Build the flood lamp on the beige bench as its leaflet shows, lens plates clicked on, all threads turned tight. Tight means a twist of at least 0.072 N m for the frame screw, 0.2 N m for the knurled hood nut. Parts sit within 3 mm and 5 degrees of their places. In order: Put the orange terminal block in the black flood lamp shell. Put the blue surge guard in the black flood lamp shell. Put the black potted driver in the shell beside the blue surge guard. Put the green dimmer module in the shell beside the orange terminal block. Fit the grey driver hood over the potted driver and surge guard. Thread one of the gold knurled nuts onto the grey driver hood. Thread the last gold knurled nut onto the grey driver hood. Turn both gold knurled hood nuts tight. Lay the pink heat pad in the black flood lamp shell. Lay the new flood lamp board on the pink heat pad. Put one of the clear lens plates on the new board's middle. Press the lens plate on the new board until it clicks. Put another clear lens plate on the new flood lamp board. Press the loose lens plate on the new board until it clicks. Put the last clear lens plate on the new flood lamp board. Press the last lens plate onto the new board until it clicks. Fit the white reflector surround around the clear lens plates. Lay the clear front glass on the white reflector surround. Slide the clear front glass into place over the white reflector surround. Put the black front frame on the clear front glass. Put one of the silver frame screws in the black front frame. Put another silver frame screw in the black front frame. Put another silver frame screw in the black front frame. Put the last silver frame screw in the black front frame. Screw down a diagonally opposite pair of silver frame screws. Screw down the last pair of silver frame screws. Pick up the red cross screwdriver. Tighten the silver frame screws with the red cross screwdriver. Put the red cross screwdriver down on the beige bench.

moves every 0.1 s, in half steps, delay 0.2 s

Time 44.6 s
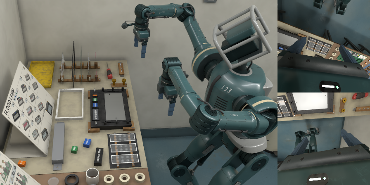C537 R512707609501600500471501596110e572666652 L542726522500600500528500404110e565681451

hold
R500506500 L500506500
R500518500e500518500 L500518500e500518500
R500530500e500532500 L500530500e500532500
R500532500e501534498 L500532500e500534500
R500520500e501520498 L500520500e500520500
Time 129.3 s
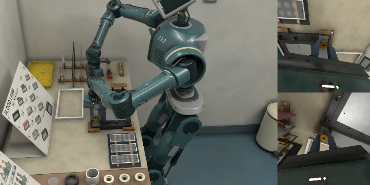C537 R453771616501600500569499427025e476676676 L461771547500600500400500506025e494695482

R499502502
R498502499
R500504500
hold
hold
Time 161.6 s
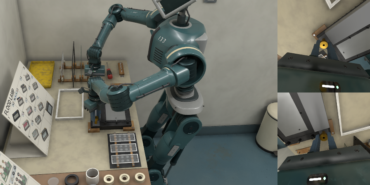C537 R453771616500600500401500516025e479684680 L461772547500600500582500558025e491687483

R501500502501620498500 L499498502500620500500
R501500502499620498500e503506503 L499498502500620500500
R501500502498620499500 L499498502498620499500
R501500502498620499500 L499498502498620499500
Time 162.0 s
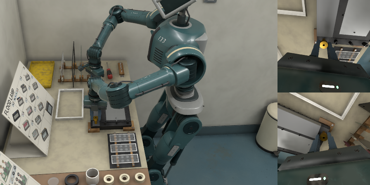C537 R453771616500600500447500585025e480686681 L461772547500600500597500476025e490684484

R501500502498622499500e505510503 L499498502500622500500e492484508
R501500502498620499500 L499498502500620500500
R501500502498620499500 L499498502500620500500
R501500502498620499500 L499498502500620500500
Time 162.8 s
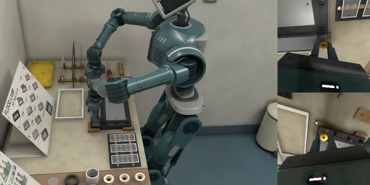C537 R453771616500600500591500542024e482691682 L461772547500600500464500407025e488680486

hold
hold
R499500502500500500513 L499498502500498500512
hold
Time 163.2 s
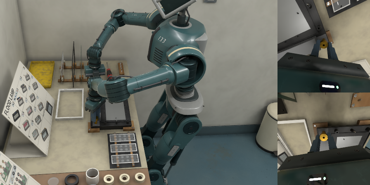C537 R453771616500600500596500529024e482692682 L461772547500600500451500413025e488680486

hold
hold
R501498498500490500500 L501500498500492500500
R501500498500450500500 L500500500500452500500
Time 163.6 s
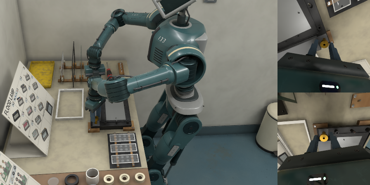C537 R453771617500600500596500529037e482692682 L461771547500600500452500412037e488680486

R501500498500408500500e493484496 L500500500500408500500
R500500500500386500500 L500502500500384500500
R500498500502380501500 L501502498500380500500e503508495
R502500501502380501500 L500502500502380501500
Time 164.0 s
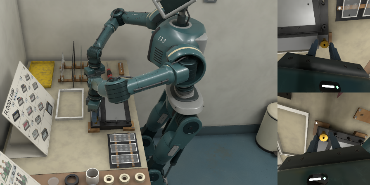C537 R453771617500600500567500574037e481689682 L461771547500600500504500400037e489681486

R500500500500380500500 L500500500502380501500
R500502500500380500500e495486497 L500500500500380500500e503506497
R500500500502380501500 L500500500500380500500
R498498499502380501500 L500500500500380500500
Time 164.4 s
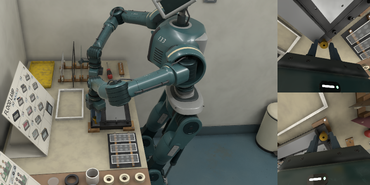C537 R453771617500600500488500599037e481688681 L461772547500600500578500437037e489683485

R500500500500380500500 L501500498500380500500
R500500500500380500500e495484497 L500500500499380502500
R502500501502380501500 L500500500499380502500
R501500498502378501500 L500500500502380501500e503506497
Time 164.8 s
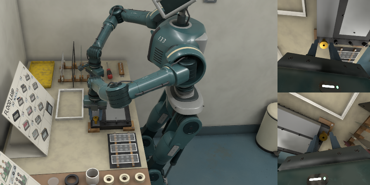C537 R453771617500600500417500556037e480685680 L461772547500600500598500518037e490686484

R501500498500380500500 L500500500502380501500
R498500499500380500500 L500500500500380500500
R499500502500380500500e497488497 L500500500500380500500
R500500500502380501500 L500500500502380501500
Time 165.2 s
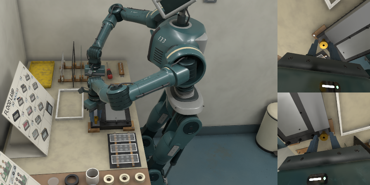C537 R453771617500600500404500473037e479683680 L461772547500600500551500586037e491688483

R500500500501380502500 L500500500502380501500
R500500500500380500500e497488497 L500500500500380500500
R500500500500380500500 L500500500500380500500
R498500499500380500500 L501502498500380500500
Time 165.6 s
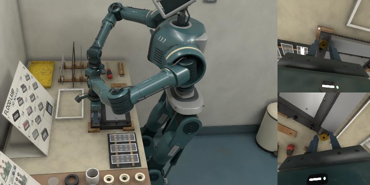C537 R453771617500600500468500405037e478681679 L461771547500600500458500591037e492691482

R501500498502380501500e495488495 L500500500500380500500
R500498500501380502500 L500500500500380500500e504514499
R500498500500388500500 L500500500500388500500
R499500502500426500500 L500500500500426500500
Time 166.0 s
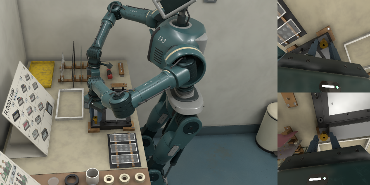C537 R453771616500600500540500409037e477678677 L461772547500600500407500538037e494695482

hold
hold
hold
R500500500500500500463 L500500500500500500463
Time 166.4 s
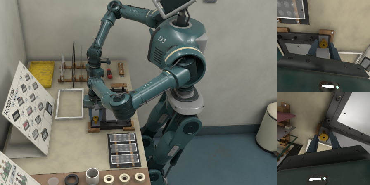C537 R453771617500600500568500426037e477678677 L461772547500600500400500506037e494697482

hold
hold
hold
R500500500
hold
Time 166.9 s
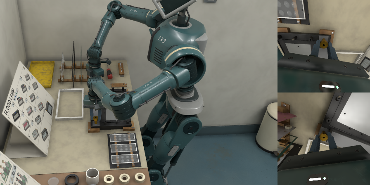C537 R453771617500600500568500427025e477678677 L461772547500600500400500506025e494697482

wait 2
R500500500500548500500 L500500500500548500500
R500500500500596500500e501504502 L500500500500596500500
R500500500498618499500 L500500500500618500500e491476504
R500500500498620499500 L499500502500620500500
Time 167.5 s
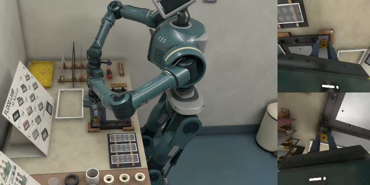C537 R453771617500600500541500409025e477679678 L461772547500600500407500537025e494695482

R500500500498620499500 L499500502500620500500
R500500500498620499500 L499500502500620500500
R500500500498620499500e503510503 L499500502500620500500
R500500500498622499500 L499500502500620500500
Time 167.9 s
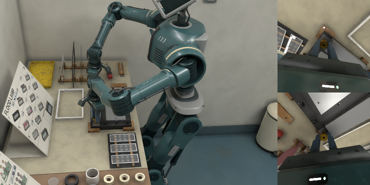C537 R453771616500600500458500409025e478681679 L461772547500600500467500594025e493692482

R500500500498620499500 L499500502498620499500
R499500502498620499500e505510505 L499500502498620499500
R499500502498620499500 L499498502499620502500
R499500502500620500500 L499498502499620502500e493480504
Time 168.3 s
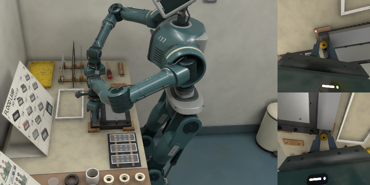C537 R453771616500600500401500483025e479683679 L461772547500600500559500581025e491689483

R499500502500620500500e503510503 L499498502500622500500
R499500502500620500500 L499498502498620499500
R499500502498620499500e503506503 L499498502500620500500
R499500502498620499500 L499498502500620500500
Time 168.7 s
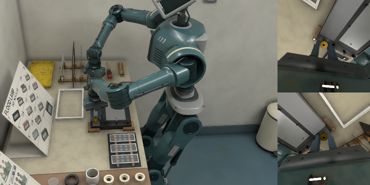C537 R453771616500600500417500555025e480685680 L461772547500600500598500518025e490685484

R499500502498620499500 L499498502500620500500
R499500502498620499500e505512503 L499498502500620500500
R499500502498620499500 L499498502500620500500
R499500502498620499500 L499498502498620499500
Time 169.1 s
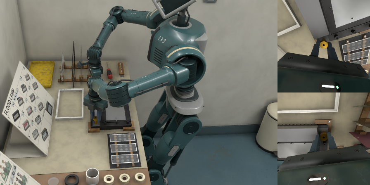C537 R453771616500600500487500599025e481688681 L461772547500600500578500437025e490683485

R499500502498620499500e505510503 L499498502498620499500e491484510
R499500502498620499500 L499498502500620500500
R499500502500620500500 L499498502500620500500
R499500502500614500500e503506503 L499498502500614500500
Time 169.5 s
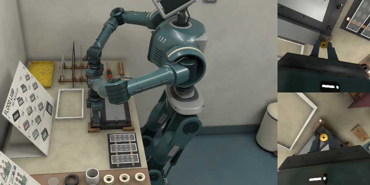C537 R453771616501600500566500575025e481690681 L461772547500600500504500400025e489681486

R499500502500574500500 L499498502500574500500
R499500502500530500500
hold
hold
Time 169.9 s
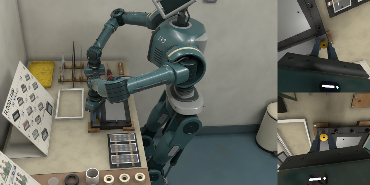C537 R453771616501600500596500529025e482691682 L461772547500600500452500412025e488680486

R499500502500498500512 L499498502499500502512
hold
hold
hold
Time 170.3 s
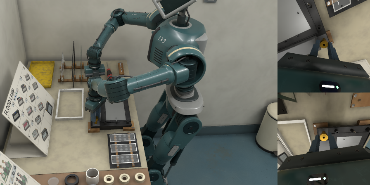C537 R453771617500600500596500529037e482691682 L461771547499600500451500413037e488680486

R501498498500492500500 L501500498501492498500
R501500498500452500500 L500500500501452498500
R502500501500408500500 L500500500500408500500
R500500500502386501500 L500502500500384500500
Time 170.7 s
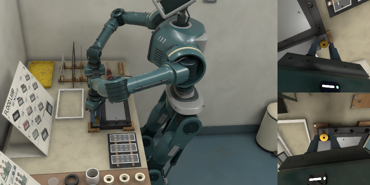C537 R453771617500600500591500542037e482691682 L461771547500600500463500407037e488680486

R500500500502382501500e495486497 L501502498500380500500e501508498
R501500498500380500500 L501500498500380500500
R500500500500380500500 L500500500500380500500
R500500500500380500500e495486497 L500500500502380501500
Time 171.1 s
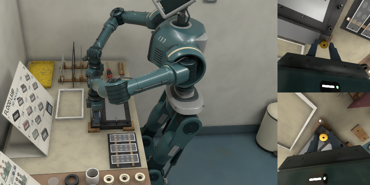C537 R453771616500600500530500595037e481689681 L461772547500600500545500411037e489682485

R500500500500378500500 L500500500502380501500
R498500499500380500500 L500500500500380500500
R500500500502380501500e495488497 L500500500500380500500e502508499
R500500500502380501500 L500500500499380502500
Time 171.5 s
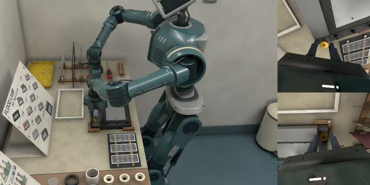C537 R453771617501600500447501585037e480686681 L461772547500600500597500475037e490685484

R501500498500380500500 L500500500500380500500
R500500500500380500500e495484497 L500500500502380501500
R500500500499380502500 L498500499502380501500
R500498500501380502500 L502500499500380500500e505512495
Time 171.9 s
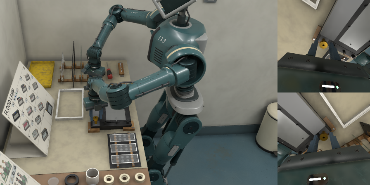C537 R453771617500600500400500505037e479684680 L461772547500600500575500566037e491687484

R500500500502380501500 L502500501500380500500
R500500500502380501500 L499500502500380500500
R500500500500380500500 L500502500500380500500e505514497
R500500500500380500500 L500500500500380500500
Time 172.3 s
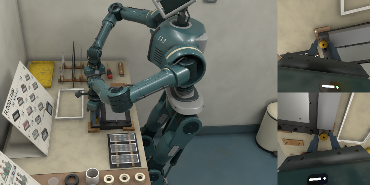C537 R453771617500600500424500435037e478682679 L461772547500600500510500600037e492690483

R500500500502380501500e495488495 L500500500499380502500
R500500500502380501500 L501500498500380500500
R501500498500380500500e497486497 L498500499502380501500
R500500500500380500500 L500500500502380501500
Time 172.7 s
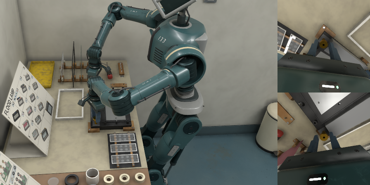C537 R453771617500600500499500400037e478680678 L461772547500600500431500573037e493693482

R500500500500388500500 L500500500500388500500e504512499
R500500500500428500500 L500500500500428500500
R498500499500472500500 L500500500500472500500
hold
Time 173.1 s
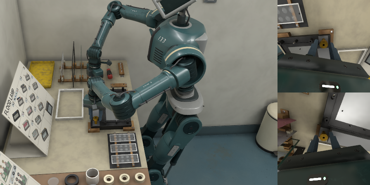C537 R453771617501600500566500425037e477678677 L461772547500600500400500508037e494696482

hold
R502500501500500500463 L500500500500500500463
hold
hold
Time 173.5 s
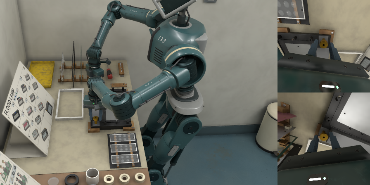C537 R453771617501600500568500426034e477678677 L461772547500600500400500506032e494696482

hold
hold
hold
R500500500500546500500 L500500500500546500500
R500500500500590500500e501502502 L499500502500590500500
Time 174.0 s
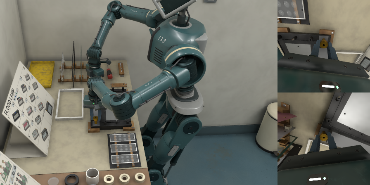C537 R453771617501600500568500427025e477678677 L461772547500600500400500506025e494696482

R500500500500612500500 L499500502498612499500
R500500500498612499500 L499500502498612499500
R500498500498612499500 L499500502500614500500e493482502
R500498500498614499500e503508503 L499500502500614500500
